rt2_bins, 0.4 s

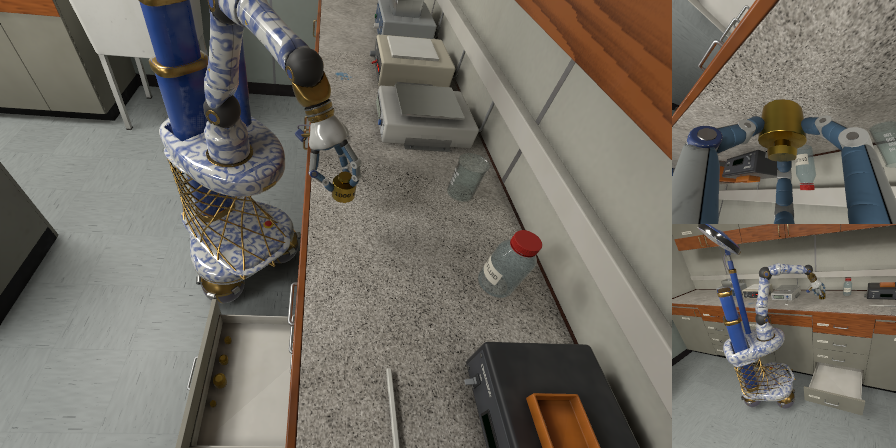R 599 -19 852, 50 4 -86, 35 91 24, 45, tips 0 -33 146, 26 16 146, -24 14 146. Camera 987 -502 1402, -42 51 -75, 71 70 8

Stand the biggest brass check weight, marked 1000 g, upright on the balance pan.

0 109 202 139 129 128 138 201 128 128 128 128 128 128 128 128 128
